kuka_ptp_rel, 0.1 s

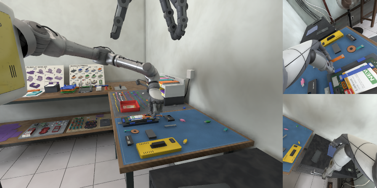R joints 95 53 -54 116 -104 101 -100, 514 -67 409, 0 0 -100, 100 0 0, 104, tips 9 -10 133, 25 112 135, 7 113 135, -11 113 131. L joints 46 70 -58 97 115 -56 -53, 574 331 54, -12 -6 -99, -25 97 -3, 0, tips 18 -40 122, 19 -60 123, 7 -47 75, -11 -44 66. Torso joints 742. Base. Camera 492 -381 364, 4 97 -25, 100 -4 -2

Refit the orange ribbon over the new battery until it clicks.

L: PTP_REL {A1 -1.82, A2 2.73, A3 0.25, A4 2.23, A5 0.88, A6 0.98, A7 -1.24}
L: GRIP(0.4)
